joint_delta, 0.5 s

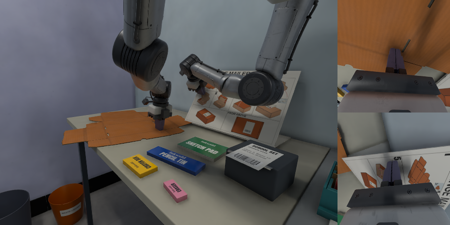R joints 5 -6 7 105 -48 -92 -15, 439 -360 162, 12 -68 -73, -7 -73 68, 0. L joints 36 -13 -63 45 22 -71 48, 482 -116 17, 11 -2 -99, -11 -99 0, 0. Torso joints 500. Base. Camera -85 368 260, 70 -67 -23, -69 -72 1

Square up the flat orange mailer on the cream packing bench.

R491501504504506505500505 L478537477553517484518505 T498
